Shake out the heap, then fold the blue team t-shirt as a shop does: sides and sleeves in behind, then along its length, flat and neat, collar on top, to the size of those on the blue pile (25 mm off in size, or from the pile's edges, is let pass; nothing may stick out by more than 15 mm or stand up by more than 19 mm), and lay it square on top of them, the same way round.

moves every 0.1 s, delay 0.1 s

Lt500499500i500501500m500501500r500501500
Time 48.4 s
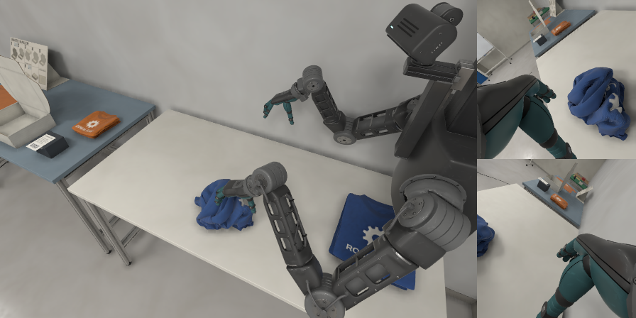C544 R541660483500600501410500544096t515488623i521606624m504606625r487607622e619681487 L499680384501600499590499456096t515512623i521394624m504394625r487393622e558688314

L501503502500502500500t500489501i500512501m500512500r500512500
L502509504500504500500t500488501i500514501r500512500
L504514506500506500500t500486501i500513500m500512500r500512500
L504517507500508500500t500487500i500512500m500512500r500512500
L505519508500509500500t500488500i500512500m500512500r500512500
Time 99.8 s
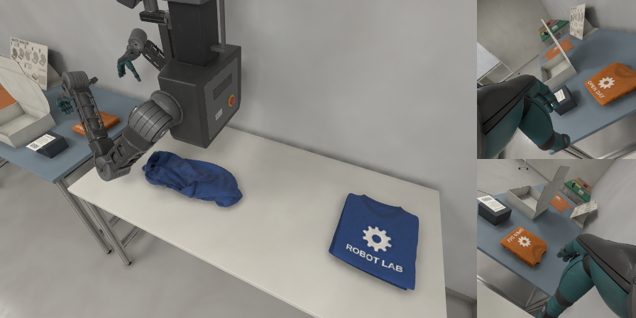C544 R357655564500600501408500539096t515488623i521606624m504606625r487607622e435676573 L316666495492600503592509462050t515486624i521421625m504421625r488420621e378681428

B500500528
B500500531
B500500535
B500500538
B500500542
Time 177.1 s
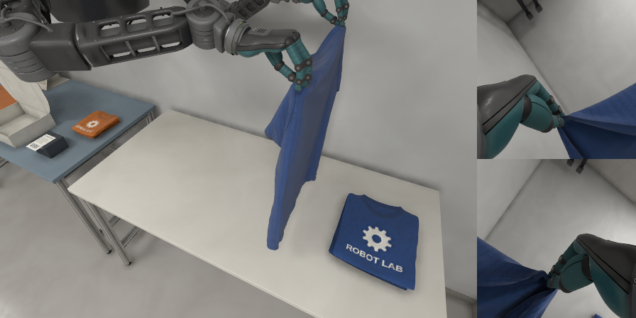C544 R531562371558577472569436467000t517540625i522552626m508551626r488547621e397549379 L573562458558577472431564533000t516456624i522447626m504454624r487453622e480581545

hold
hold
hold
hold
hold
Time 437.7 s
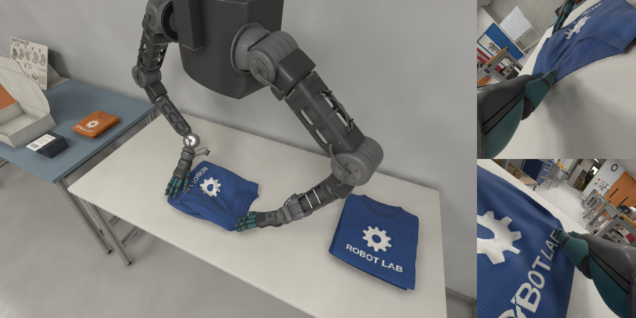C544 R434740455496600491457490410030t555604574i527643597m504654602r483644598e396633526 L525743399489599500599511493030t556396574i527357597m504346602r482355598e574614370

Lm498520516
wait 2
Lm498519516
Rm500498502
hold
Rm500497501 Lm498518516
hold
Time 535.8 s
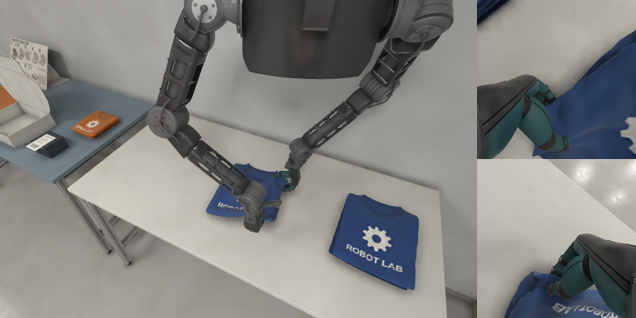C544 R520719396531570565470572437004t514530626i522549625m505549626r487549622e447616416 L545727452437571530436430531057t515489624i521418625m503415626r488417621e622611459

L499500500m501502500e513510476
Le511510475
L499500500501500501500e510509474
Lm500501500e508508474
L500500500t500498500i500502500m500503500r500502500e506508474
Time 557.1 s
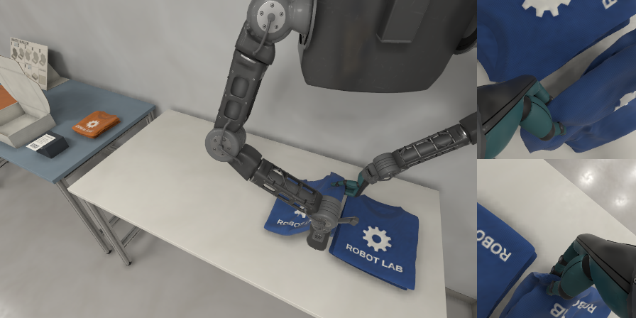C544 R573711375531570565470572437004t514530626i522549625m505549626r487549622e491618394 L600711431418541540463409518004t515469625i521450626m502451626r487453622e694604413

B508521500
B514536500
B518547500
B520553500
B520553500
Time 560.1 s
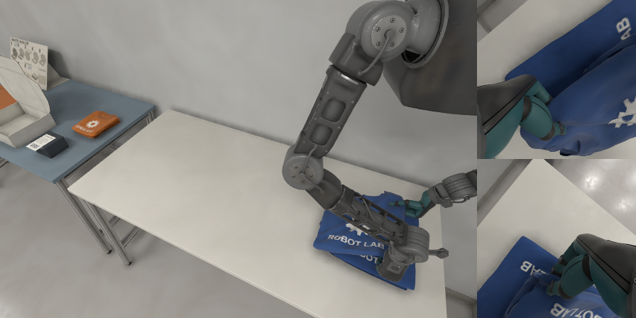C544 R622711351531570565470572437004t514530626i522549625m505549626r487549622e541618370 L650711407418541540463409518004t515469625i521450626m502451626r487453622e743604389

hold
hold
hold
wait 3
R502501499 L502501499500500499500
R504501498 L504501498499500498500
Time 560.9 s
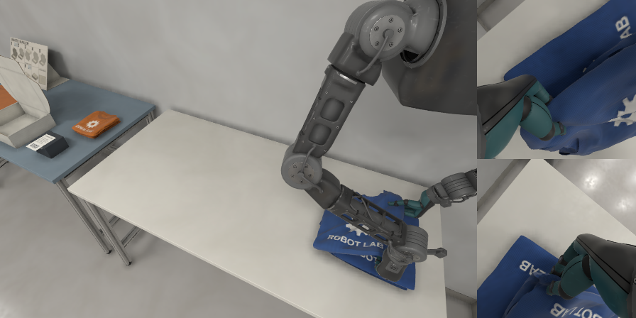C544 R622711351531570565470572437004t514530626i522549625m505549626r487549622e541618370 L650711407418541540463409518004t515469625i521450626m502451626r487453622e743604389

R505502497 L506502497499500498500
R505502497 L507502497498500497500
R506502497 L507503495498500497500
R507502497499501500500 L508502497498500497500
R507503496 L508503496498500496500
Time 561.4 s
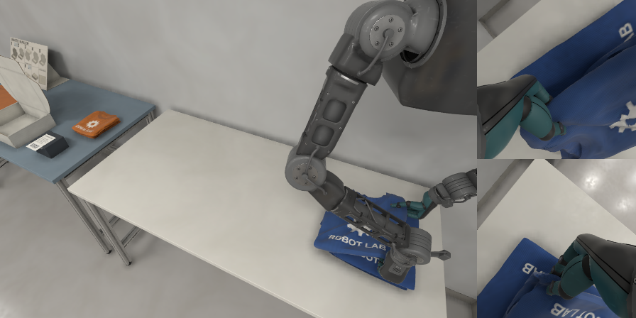C544 R625712350531570565470572437004t514530626i522549625m505549626r487549622e544619369 L653712406420545539459411520004t515469625i521450626m502451626r487453622e744603391

R507504496 L508503497499500496500
R507504496500500501500 L508503495498499496500
R508504496 L509504495498499496500
R508505497499500500500 L509504497498500496500
R508504496499500500500 L508505496498500496500
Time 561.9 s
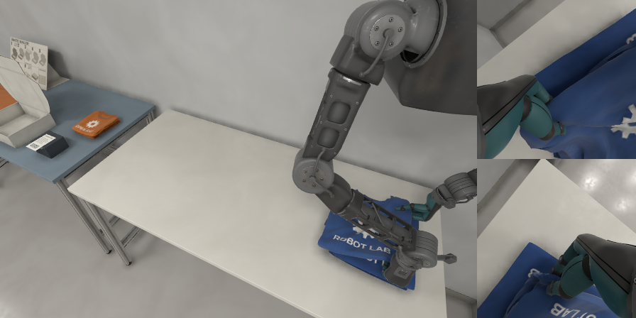C544 R628714348531570564469571437004t514530626i522549625m505549626r487549622e548620368 L657714404423552537453415523004t515469625i521450626m502451626r487453622e744602393

R507505496499500501500 L508505496498500496500
R507505496 L508505495498500496500
R506506496498500501500 L508505496498500496500
R506506497 L508505497498500496500
R507505498 L508505497498500496500
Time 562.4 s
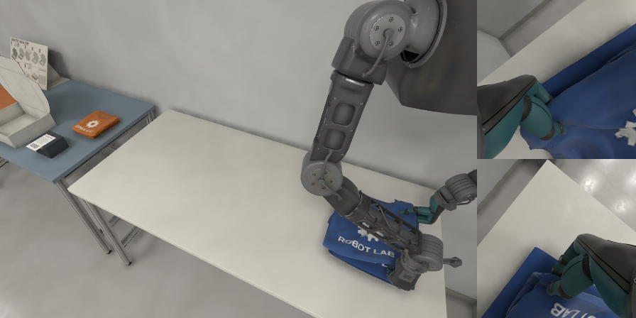C544 R632718346530573562468569435004t514530626i522549625m505549626r487549622e554621367 L662718402428560535446420526004t515469625i521450626m502451626r487453622e744602394

R506505497499500500500 L507505496498500496500
R505505496 L506505496498500496500
R505505497499500501500 L505505497498500497500
R504504498 L505504498499500497500
R504503498499500500500 L504503498499500497500
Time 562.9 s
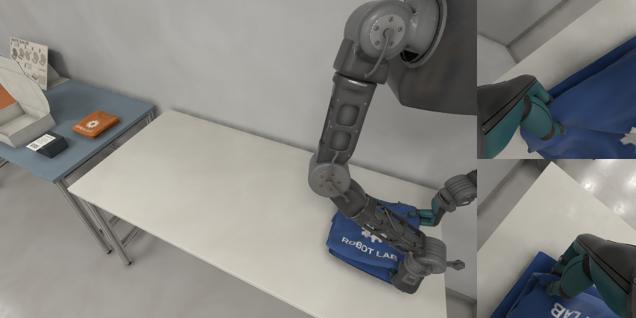C544 R635720345529574561468568434004t514530626i522549625m505549626r487549622e559622366 L665721400432565533441424529004t515469625i521450626m502451626r487453622e743603396

R502502499
L501501500
hold
hold
hold
hold
L501500500
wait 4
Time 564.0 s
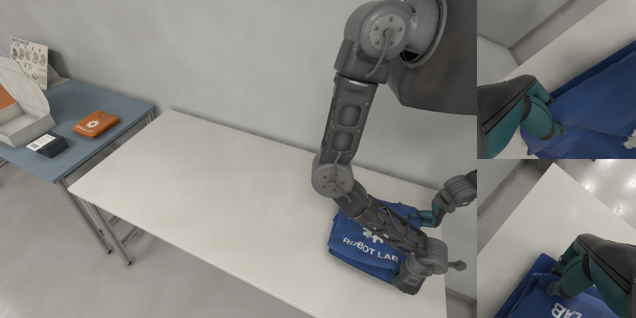C544 R636721344529574561468567433004t514530626i522549625m505549626r487549622e559622366 L666721400433567532440426529004t515469625i521450626m502451626r487453622e743603396

hold
R502501498 L503500499
R504502497 L505501498e502499496
R506502496 L506501497499500499500e502500496
R506501496 L505502497
R506502497 L505502497499500499500
R506503496 L506502497499500498500
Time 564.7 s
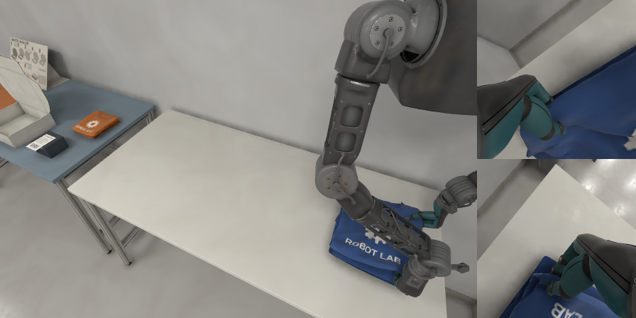C544 R638722343529574561468567433004t514530626i522549625m505549626r487549622e563622365 L668722399434568532439427530004t515469625i521450626m502451626r487453622e744603395

R506503496 L506503497
R505504496 L505504497499500498500
R504505497 L505505497
R504505497 L505506497499500498500
R503505498 L505506497
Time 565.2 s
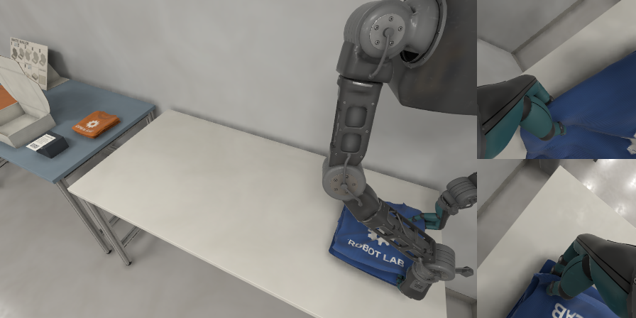C544 R640724341529574561468567433004t514530626i522549625m505548626r487549622e567621364 L671724398436570531437428531003t515469625i521450626m502452626r488453622e743603395

R502506498 L504506498499500498500
R502506499 L504507498
R502506499 L504507498t505456479
R501506500t506547478 L504507498499500499500
hold
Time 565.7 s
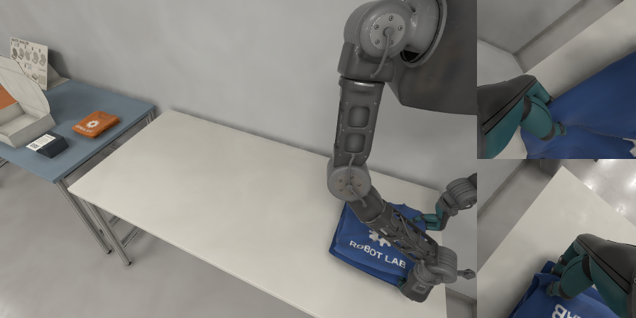C544 R641725340529574561468567434004t514529626i522549625m504547626r487548622e569621363 L671724397437571531436429531003t515470625i521450625m502454626r488453622e743603395

hold
R500500500t506546479 L503501498t505456480i497523488
R500495500499500500500t504535487i498489495m500499497r499507501 L502495499t503468487i499512494m502502496r500495500
R500494499t502509497i500510501m499516500r499517501 L502494500t501493497i500489501m501486500r498480502
R501494499t501490499i500525501m500523501r500528501 L501494500t499512500i500476501m501475500r500474502
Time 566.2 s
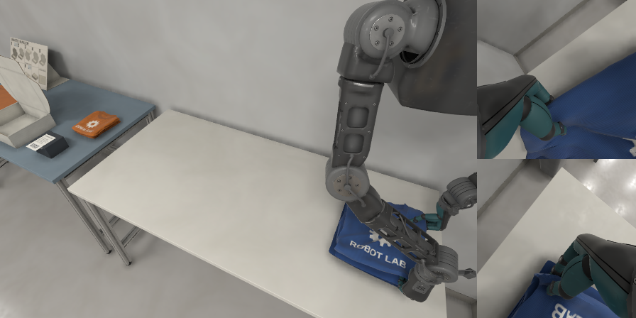C544 R642723340529574561468567433006t514531625i521552626m504553626r487555623e567622363 L672723397437572530436430531006t516468625i524446626m503448625r487446622e744602396

R499495499t501484499i500525499m500523500r501519500 L502495499t499517500i498479500r500478499
R499495499t501482499i500520498m500518499r500510499e496498497 L502496499t499518500i498481498m500481501r500486499
R498497499t500493499i500513498m500515498r501506498e496498497 L502497499t500507499i498484497m501481500r501493498
R498497499t500499500i500510499m500512499r500504499e497499498 L502498499t500500499i498487498m501481500r501494499
R499497500t500502500i500507500m500505500r500502500 L502498499t500498500i499490499m501482500r501499500
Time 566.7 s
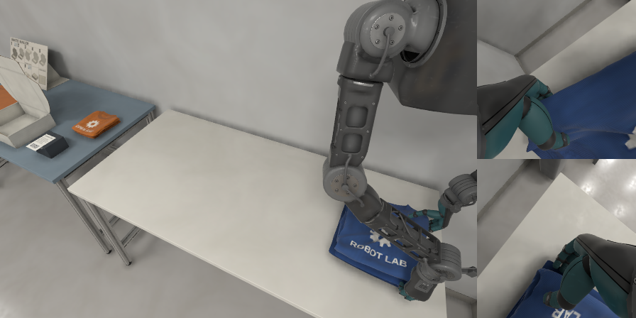C544 R641721340529574560468567433048t515515624i521577624m504579624r488576621e566621363 L672720397437572530435430531045t515485624i520423624m504426624r487423621e745601396

R500497500i500501501m500498501 L501498499
R500497499t500501500i500496501m500495501 L501498499i500496500m500491501r500502500
R500497499i500495501m500495501 L502498499i500499501m500494502
R499498499i500496501 Li500501502m500497502
R499498500 L501499499i501505502m500499502
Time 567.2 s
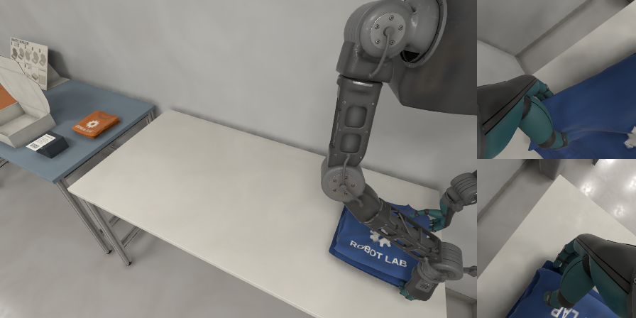C544 R641719339529574560468567433045t515517624i521577625m504577625r487577622e564621362 L673719397437572530435430531051t515483624i520417624m505417624r488423621e746599396

L501499499i501506501m500500502
R500499499 L501499499i501505500m499501501
R499500497 L503499498m499502501
R498500495 L504500498m499503500
R497500494 L506500497m500504499
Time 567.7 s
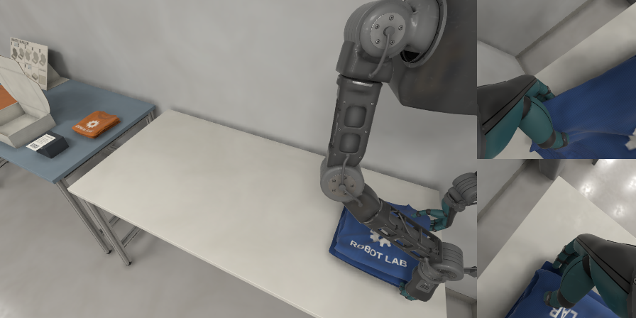C544 R641718338529574560468567433044t515517624i521576626m504577625r487577622e564621362 L674718396437572530435430531047t515483624i521423625m504420626r488423621e747599395

R497500495 L506500497m500504499
R497500495 L506500496
R497500494 L506500497
R496499493 L507499496
R496498492 L508498496e506496493
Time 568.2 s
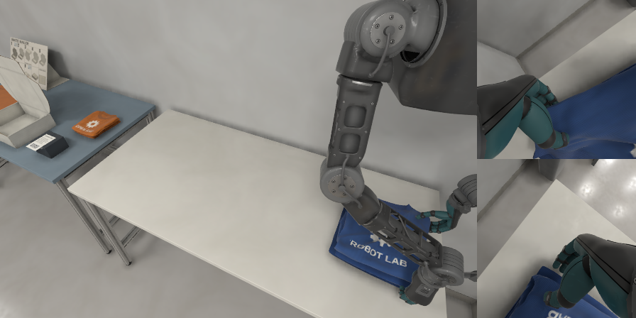C544 R639718335529574560468567433044t515517624i521576626m504577625r487577622e563620361 L677718394437572530436430531045t515483624i521423625m504423625r488423621e749597394

R495498491 L509498496
R495498491 L510498495
R495498492 L509498496
R496498493 L508498496
R495496494 L507496496
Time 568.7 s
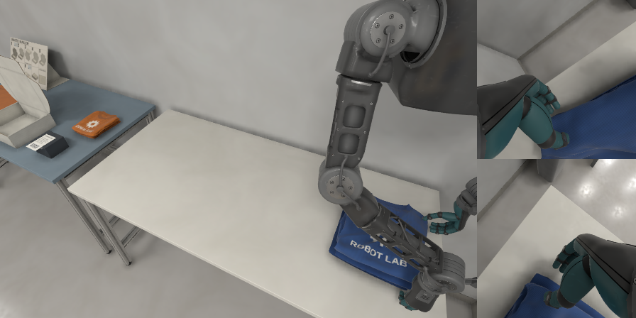C544 R636717331529574560468567433044t515517624i521576626m504577625r487577622e562620359 L682717392437572530435430531045t515483624i521423625m504423625r488423621e752594391

R495493496 L506494497
R494492497 L506493498
R494493497 L506492498
R495493496 L505492497
R495492496 L506493497
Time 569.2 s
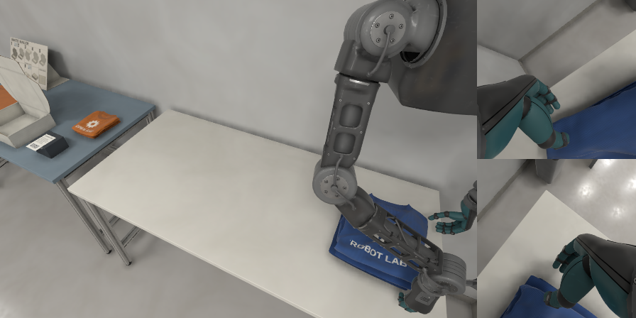C544 R634714329529574560468567433044t515517624i521576626m504577625r487577622e559619359 L685713391437572530435430531045t515483624i521423625m504423625r488423621e755592390

R495493498 L504494498
R497494499 L502494499
R498494500 L501494500
R498494500 L500495500
L500497500
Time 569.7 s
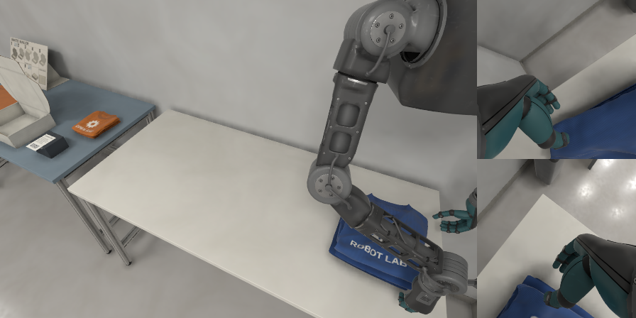C544 R632710328529574560468567433044t515517624i521576626m504577625r487577622e555619359 L687710390437572530435430531045t515483624i521423625m504423625r488423621e758588389

hold
hold
R500500500
R499499500 L500499500
R498495502501500500500 L500496500
R496490504502500499500e490498499 L499491500501501501500
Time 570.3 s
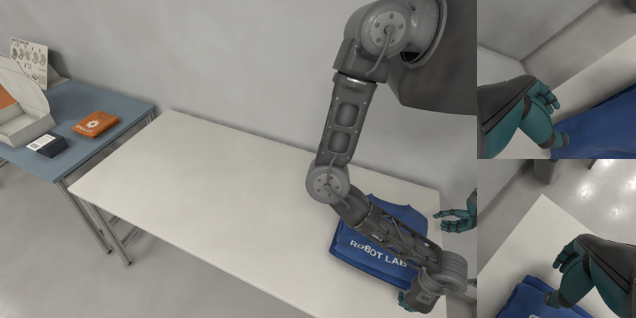C544 R632709328529574560468567433044t515517624i521576626m504577625r487577622e554619359 L687709390437572530435430531045t515483624i521423625m504423625r488423621e758587389

R495488505502500499500e487497499 L499488500501502502500
R493486504502500499500 L499487500501502502500
R494485506503500499500 L499486501501502502500
R493484507503500499500 L498485501501503502500
R492483508503500498500 L498484500501503502500
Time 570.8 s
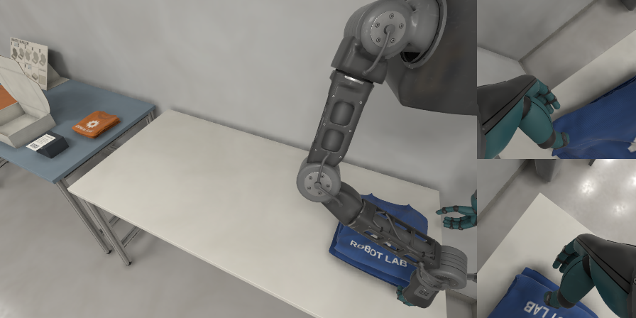C544 R629702331530571563469570436044t515517624i521576626m504577625r487577622e547617359 L686702390436569533439428532045t515483624i521423625m504423625r488423621e761583386

R492482508503500498500 L497483500501503502500
R490482509504500499500 L497483501502502502500
R490482511504500498500 L496482501502502503500
R489482513503500498500 L495482500501503503500
R488482514503500498500 L494483500501503503500
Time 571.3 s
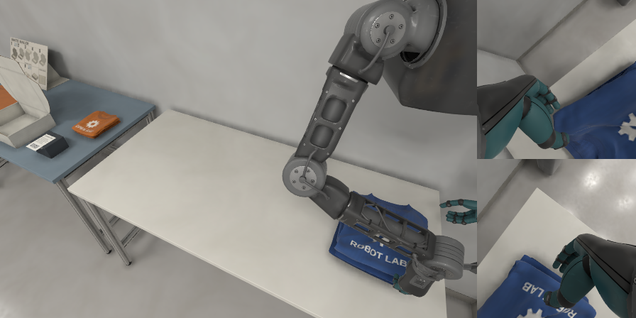C544 R624692336533566567471575440044t515517624i521576626m504577625r487577622e538615363 L684693391435566538443425533045t515483624i521423625m504423625r488423621e765577383

R487483515504500499500 L493484500502504503500
R486485516504500499500 L492484499502504503500
R486486517504500498500 L491484499502504503500
R485486519504500498500 L491485500502504502500
R485487519504500498500e480490508 L490486500502504502500
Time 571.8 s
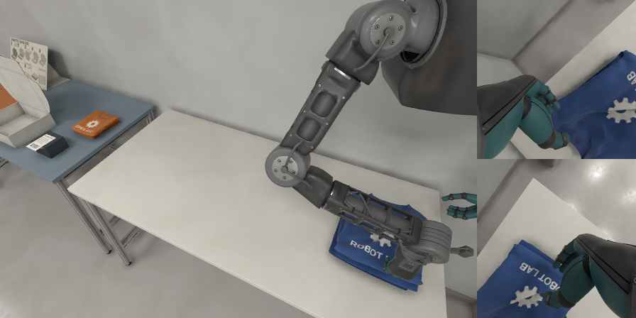C544 R617683345535561571473579445044t515517624i521576626m504577625r487577622e528612368 L680684390435561545450421535045t515483624i521423625m504423625r488423621e766574380

R485488519503500498500 L490486500502504503500
R485489518503500498500 L490487499502504503500
R486489519503499499500 L491488500502504502500
R487490517503499499500 L491489500501504502500
R488492516503500499500 L491490499501503502500
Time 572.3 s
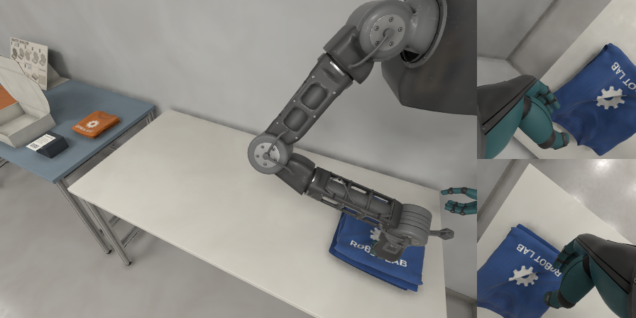C544 R610677354536557574475582449044t515517624i521576626m504577625r487577622e520608372 L676678390436557551455418535045t515483624i521423625m504423625r488423621e767573379

R489493515503500499500 L492491499501502502500
R490493513502500499500 L493492500501502502500
R494496507 L496496500501502501500
hold
hold
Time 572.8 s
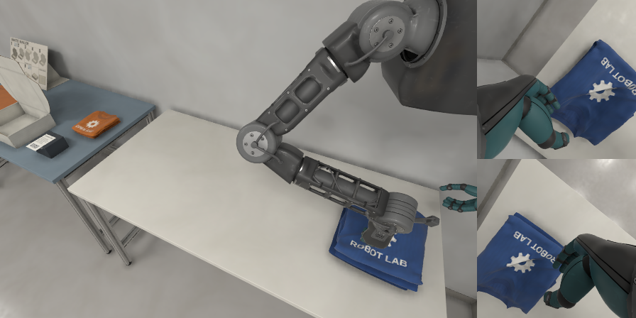C544 R604673361537553576477585452044t515517624i521576626m504577625r487577622e513603376 L672673390436554555459416536045t515483624i521423625m504423625r488423621e766574378

hold
R494501504 L502501504e500499497
R488503509499500501500 L504503508499501499500
R483504513498500501500 L506504512498501498500
R481504514498500501500 L507504515498501498500
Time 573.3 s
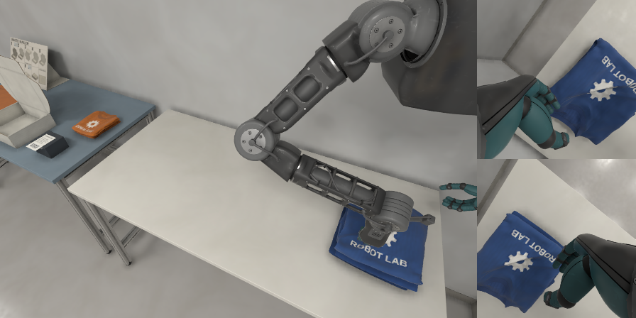C544 R601674363536554576476584451044t515517624i521576626m504577625r487577622e510601379 L673674392437555555459417537045t515483624i521423625m504423625r488423621e767573378

R478505515498500501500 L508505517499502498500
R475506516497500501500 L508506517499502498500
R474506518497500501500 L508506518498502498500
R474506518497500502500 L509506519498502498500
R474506518497500502500 L509506519498502498500
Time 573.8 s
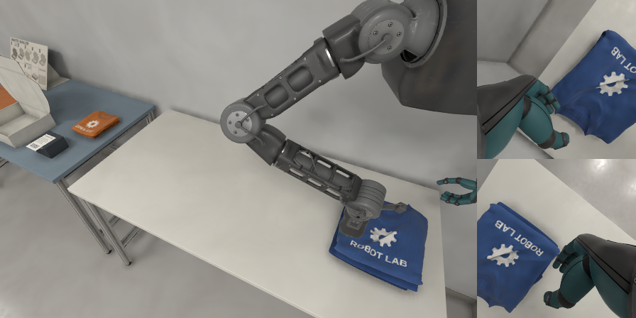C544 R588677372535559573475581447044t515517624i521576626m504577625r487577622e501591386 L677677402441559555457420541045t515483624i521423625m504423625r488423621e767573381

R475506517497500502500 L509506518498502498500
R477505516497500501500 L507506517498502498500
R479505515498500501500 L507505515498501498500
R481504513498500501500 L506504513498501498500
R486504510 L506503510
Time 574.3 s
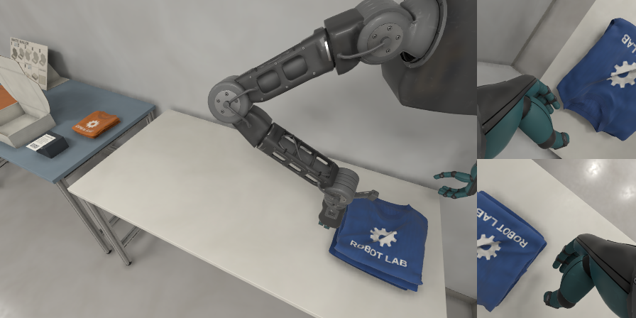C544 R576680380533563570473578443044t515517624i521576626m504577625r487577622e495580391 L682680411445563555456422545045t515483624i521423625m504423625r488423621e766573385

R492502505499500501500
L501501501
hold
L500500500500501500500
R500500500
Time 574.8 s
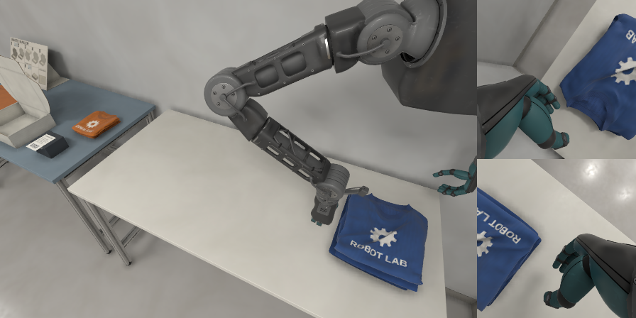C544 R573681382533564569472577442044t515517624i521576626m504577625r487577622e494579391 L683681413446564555455423546045t515483624i521423625m504423625r488423621e766573386

hold
B500500499
B500500489
B500500472
B500500455
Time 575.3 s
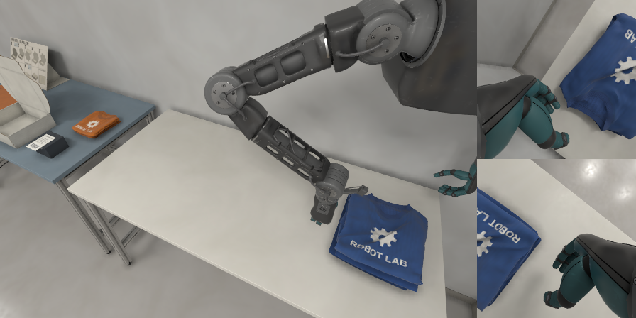C544 R573681384535564568470577443044t515517624i521576626m504577625r487577622e494579396 L684681411448564557457423548045t515483624i521423625m504423625r488423621e766573381

B500500445
B500500444
B500500454
B500500471
hold
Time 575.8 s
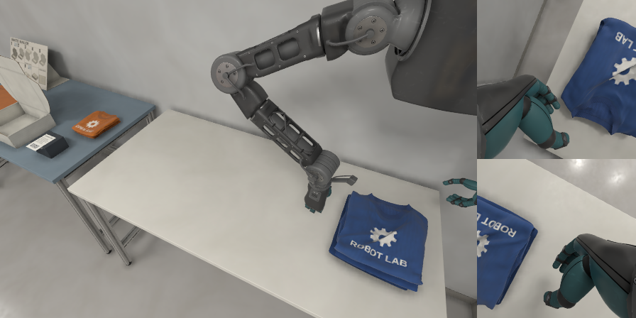C544 R572681394546564561461577449044t515517624i521576626m504577625r487577622e497579417 L686681402458564565466423554045t515483624i521423625m504423625r488423621e763573360

hold
hold
hold
hold
Lt502499500i500498500
Lt524487499i501484500m500491502r499497501
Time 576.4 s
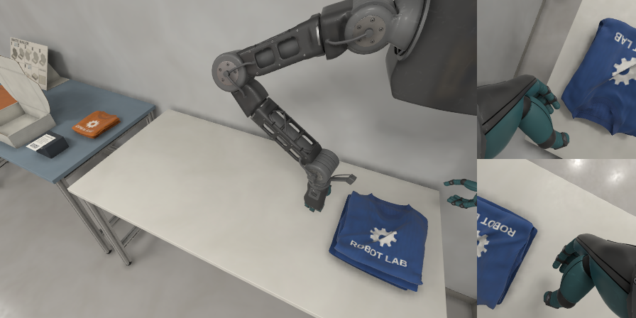C544 R572681394547564561461577449044t515517624i521576626m504577625r487577622e497579419 L686681401459564565466423554045t515483624i521423625m504423625r488423621e762573357

Lt547466489i503464493m500472503r499484502
Lt549446472i504449481m500441489r497458495
Lt525436458i504454475m501440478r496443480
Lt491443459m501458477r496455477
Lt488469476i502488489m501482486
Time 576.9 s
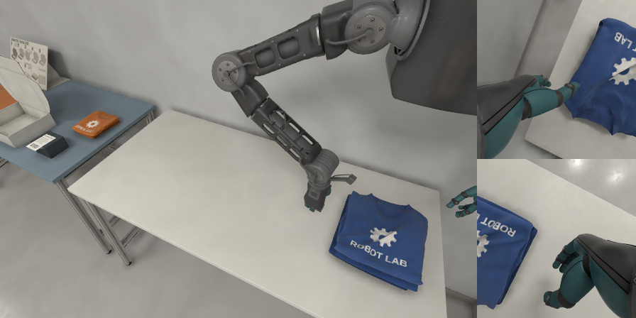C544 R572681394547564561461577449044t515517624i521576626m504577625r487577622e497579420 L686681401459564565466423554037t569410583i526361602m504353609r483364606e762573357

Lt487487491i501495495m500493493r499491491
Lt494496499m500498497
Rt502501501i500502500
Rt522510500i501515500m500509502r500503500
Rt546533490i503539493m500528503r499515501 Lt497499500
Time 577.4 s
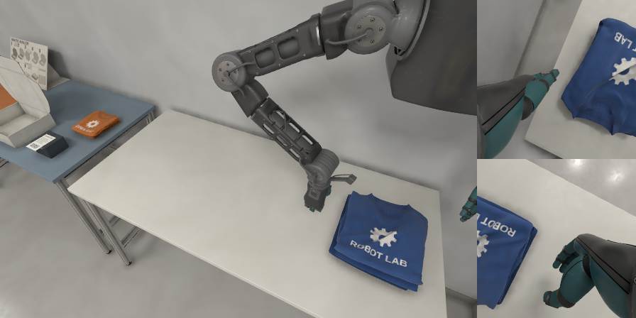C544 R572681394547564561461577449046t522519625i521581626m504579626r487577622e497579420 L686681401459564565466423554030t556396575i527356597m505347602r482355597e762573357

Rt549553473i505556477m500559489r497544494 Lt497499500
Rt526564458i504543477m500560478r496557480
Rt496556459m500542477r497545477 Lt501500500
Rt486534475i501509491m500518486 Lt502501500
Rt492513489i501507493m500507493r499509491
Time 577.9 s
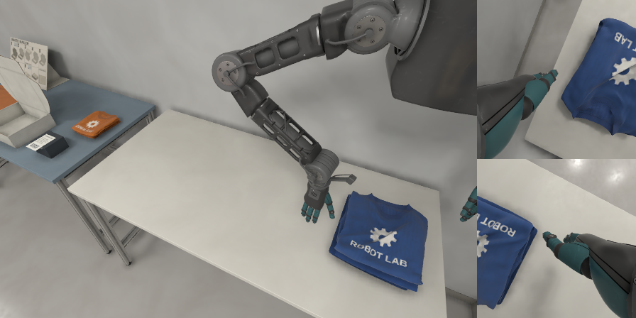C544 R572681394547564561461577449030t563599576i526639602m504651605r483641601e497579420 L686681401459564565466423554030t555396575i527356597m505347602r482355597e762573357

Rt493504499 Lt501500500
R501500501499500501500t495502500 L499500500499501500500t499499500
R504501502497499502500 L498501499496502500500
R508502503495499503500 L497502499494504500500t501500500
R511502503494499503500 L496502498493505500500t497499500
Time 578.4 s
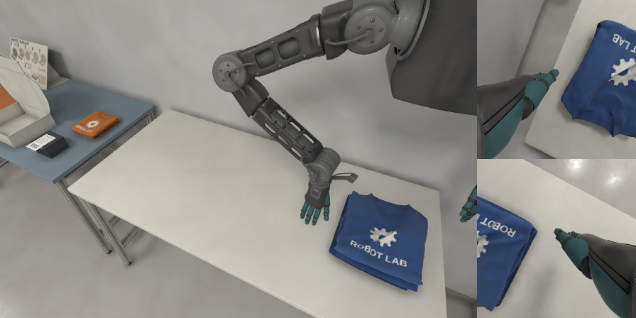C544 R574681395544568559459573446030t555604574i527644597m504654602r482645597e498580420 L686681401461567563468426559030t556396574i527356597m505347602r482355597e762574359

R512502503493499503500 L495502497492506500500t498499500
R512502503492498504500 L495502497490506500500t501500500
R512502504492498505500 L495503498489506500500t501501500
R514502504491498505500 L495503498489507500500t502501500
R515503505490498506500 L494503497489508500500t501500500
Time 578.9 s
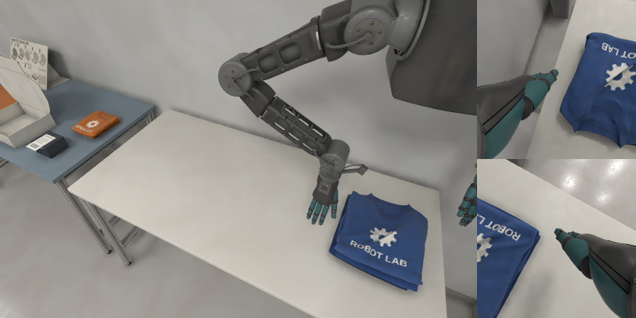C544 R580683396537579549456561434030t555604574i527644597m504654602r482645597e502585424 L683683399468578554476438575030t555396574i527356597m505347602r482355597e760577363

R516504505490498506500 L494503497488508499500
R516504506490498506500 L493504497487508499500
R516504505489498506500 L493504497487509500500t501500500
R518504506488498507500 L493504497486509500500t501500500
R519504506488498507500 L493504497486509500500
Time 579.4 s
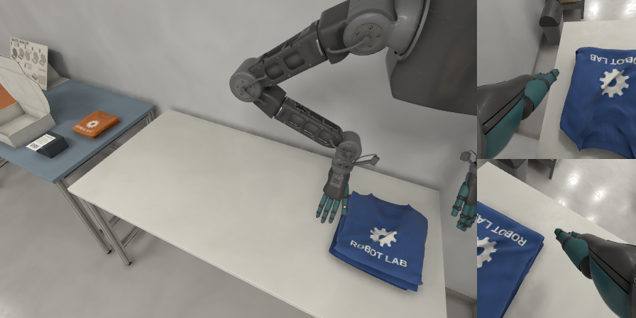C544 R588685398525591533453542422030t555604574i527644597m504654602r482645597e510592430 L680685397476589539489458590030t557397574i527356597m505347602r482355597e758582370

R518504507488498507500 L493505497486509500500t498499500
R518505506488497507500 L493505497485510500500
R519505506488497507500 L493505497485510500500
R519505506487498507500e523515506 L493505497485510500500t501501500
R518505506487498507500 L493505497485509500500
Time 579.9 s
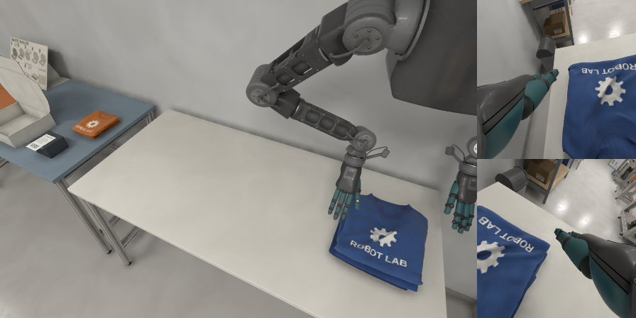C544 R597688401513598515453520414030t555604574i527644597m504654602r482645597e520599435 L677688395481596520505481598029t556396574i527356597m505347602r482355597e755586375

R518505506488497507500 L493505497485509500500t499500500e491512506
R519505507489497507500 L493505497486510500500t499500500
R518505506488498507500 L493505496486510500500
R518505506489498506500 L494505498487509500500
R517505506489497506500 L494505498487508500500
